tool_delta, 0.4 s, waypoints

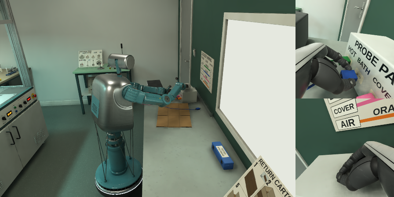R 337 736 1969, -12 52 85, 99 -1 15, 0, tips 18 42 121, 17 55 122, 6 44 71. L 240 815 1999, 80 57 16, 17 5 -98, 8, tips 17 -31 124, 24 -64 126, 7 -45 63. Base. Camera 867, -2 39 92, 100 5 0

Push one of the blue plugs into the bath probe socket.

R492500505502498501504t497490502i498507502m500500496 L510501513500501501492t504467486i498535484m500499499 B500500500
